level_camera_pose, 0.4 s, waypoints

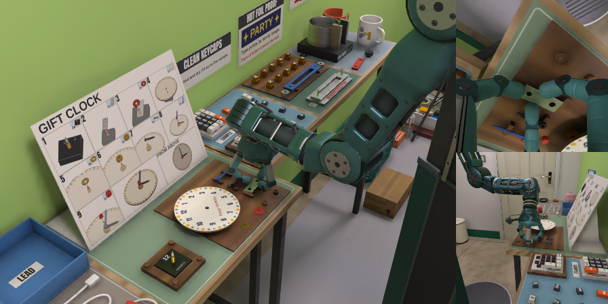R 68 846 1027, 0 100 0, -52 0 -86, 23, tips 0 -19 135, 17 10 135, -18 10 136. Base. Camera 852, 0 59 81, 100 0 0
R517712507500600500448500414023t500500500i500500500m500500500 B500500500

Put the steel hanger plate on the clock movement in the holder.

R518709506500600500448500414008t500501499i498498499m504498498 B500500501
